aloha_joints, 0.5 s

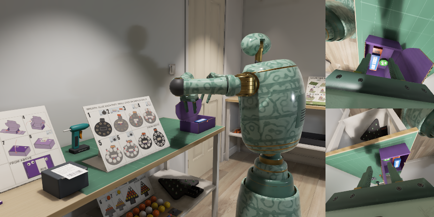R joints 92 52 -77 89 140 -88 -31, 552 -205 958, 0 59 -81, -100 1 1, 43. L joints 99 41 -86 111 123 -95 8, 471 109 943, 0 -26 -97, 100 0 0, 49. Torso joints 257. Base. Camera -368 1438 1249, 62 -77 -18, -78 -62 -1
[1.734, 0.707, -1.499, 1.935, 2.152, -1.657, 0.145, 0.45, 1.597, 0.913, -1.352, 1.547, 2.444, -1.537, -0.548, 0.39, 0.257, 0.000, 0.000, 0.000]

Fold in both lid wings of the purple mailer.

[1.568, 0.941, -1.296, 1.669, 2.374, -1.579, -0.427, 0.41, 1.598, 0.913, -1.352, 1.547, 2.444, -1.537, -0.548, 0.39, 0.257, 0.000, 0.000, 0.000]
